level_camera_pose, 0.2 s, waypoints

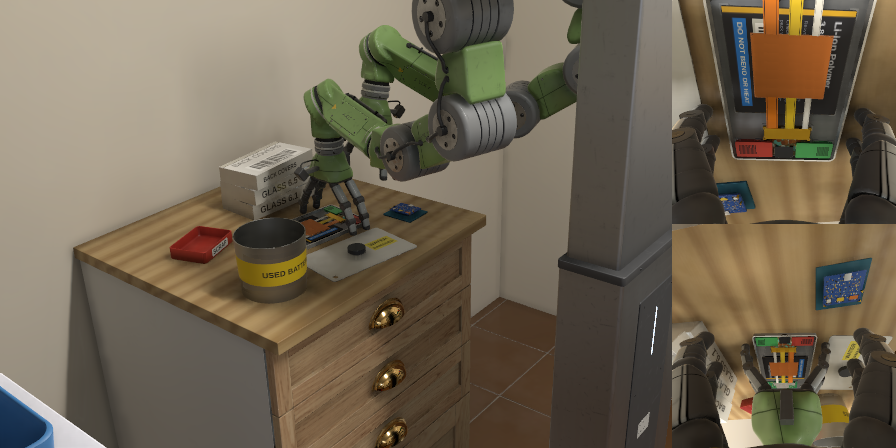R 23 634 1680, -20 97 -17, 65 0 -76, 126, tips 19 -80 143, 18 80 143, -18 80 143, -18 -79 143. L -47 722 1618, 0 100 0, -65 0 76, 126, tips 18 80 143, 18 -81 142, -18 -81 143, -18 80 143. Base. Camera 1628, -2 41 91, 100 6 0
R506659670480597483565500424126t500500500i500500500m500500500r500500500 L488680655500600500435500576126t500500500i500500500m500500500r500500500 B500500500

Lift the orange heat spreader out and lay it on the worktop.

Ri500501499m500501500 Li500501500m500501501r500499500
